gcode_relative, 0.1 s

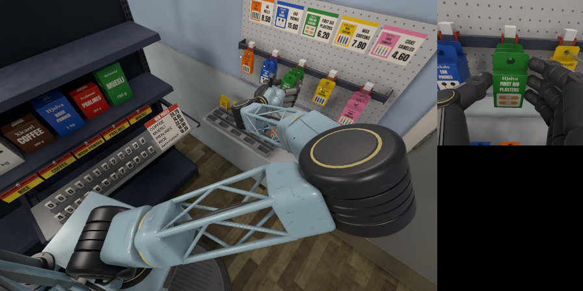R 811 -283 316, 91 -39 -12, -40 -92 0, 52, tips 0 -39 176, 30 36 178, 0 36 178, -30 36 178. Base. Camera 43 -285 835, 57 24 -78, 35 -94 -4

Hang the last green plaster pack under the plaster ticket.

G91 G1 X3.9 Y-1.4 Z-1.3 A0.0 B0.0 C0.0 S37.1
